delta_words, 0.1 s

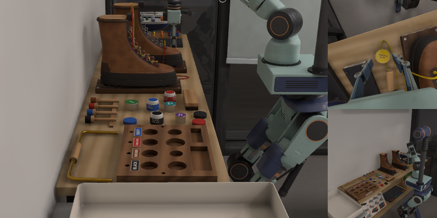R 51 621 2391, 0 100 0, 1 0 -100, 70. Base. Camera 687, 0 37 93, 100 -1 0

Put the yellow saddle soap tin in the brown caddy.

R right 2 down 21 near 2 tipaway 0 B500500500
